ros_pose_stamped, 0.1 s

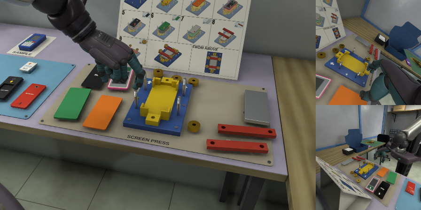R 472 142 117, 11 5 -99, 48 -88 1, 63, tips 15 10 124, 23 88 125, 6 88 125, -10 40 65, -22 39 59. Camera 105 -317 503, 58 53 -62, 68 -73 2
pose: {position: {x: 0.4720, y: 0.1422, z: 0.1168}, orientation: {x: -0.967, y: -0.249, z: -0.058, w: 0.012}}
gripper: {position: 0.0631}
thumb: {thumb_x: 0.0149, thumb_y: 0.0102, thumb_z: 0.1244}
index: {index_x: 0.0233, index_y: 0.0882, index_z: 0.1253}
middle: {middle_x: 0.0063, middle_y: 0.0884, middle_z: 0.1250}
ring: {ring_x: -0.0097, ring_y: 0.0402, ring_z: 0.0652}
little: {little_x: -0.0215, little_y: 0.0393, little_z: 0.0589}

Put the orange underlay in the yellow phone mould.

pose: {position: {x: 0.4468, y: 0.1842, z: 0.0845}, orientation: {x: -0.967, y: -0.256, z: -0.004, w: -0.003}}
gripper: {position: 0.0721}
thumb: {thumb_x: 0.0146, thumb_y: 0.0037, thumb_z: 0.1240}
index: {index_x: 0.0235, index_y: 0.0907, index_z: 0.1250}
middle: {middle_x: 0.0063, middle_y: 0.0909, middle_z: 0.1252}
ring: {ring_x: -0.0098, ring_y: 0.0404, ring_z: 0.0653}
little: {little_x: -0.0214, little_y: 0.0394, little_z: 0.0596}
